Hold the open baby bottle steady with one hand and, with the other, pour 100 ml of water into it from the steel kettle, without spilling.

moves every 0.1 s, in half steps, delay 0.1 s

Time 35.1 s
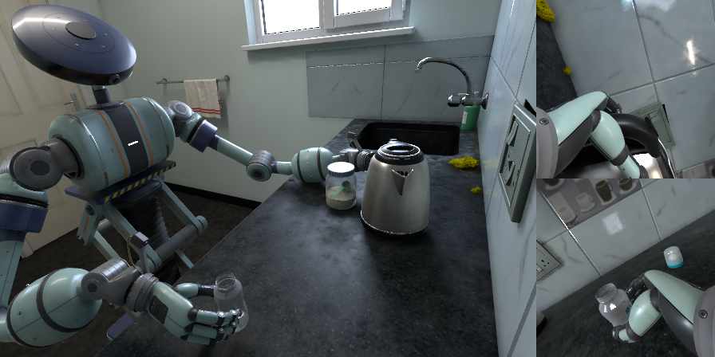C525 R468607345579547539545500411045t515515625i521575626m504575626r488572622e341615351 L581580429496467406401491507062t524533612i522454583m505458573r490462566e479604502

hold
hold
hold
hold
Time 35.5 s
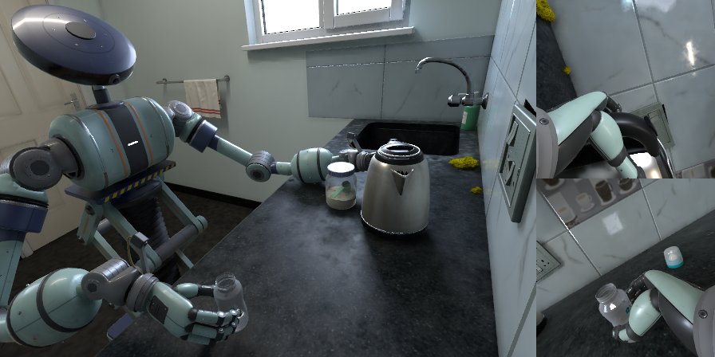C525 R468607345579547539545500411045t515515625i521575626m504575626r488572622e341615351 L581580429497466406401491507059t521531614i522454582m506458572r490462565e479604502

hold
hold
hold
hold
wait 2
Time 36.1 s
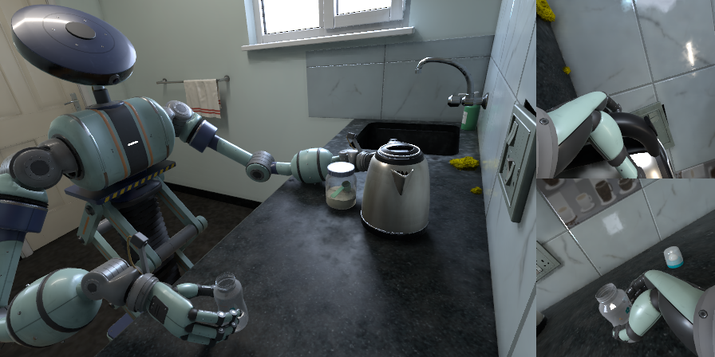C525 R468607345579547539545500411045t515515625i521575626m504575626r488572622e341615351 L581580429497466406401491507059t521530614i522454582m506458572r490462565e479604502

hold
hold
hold
hold
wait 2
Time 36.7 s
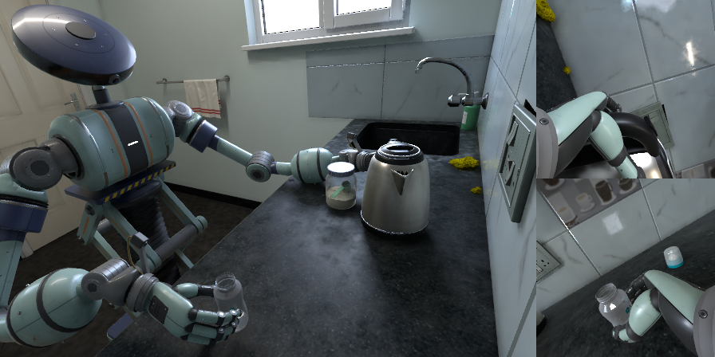C525 R468607345579547539545500411045t515515625i521575626m504575626r488572622e341615351 L581580429497466406401491507059t521530614i522454582m506458572r490462565e479604502

hold
hold
hold
hold
hold
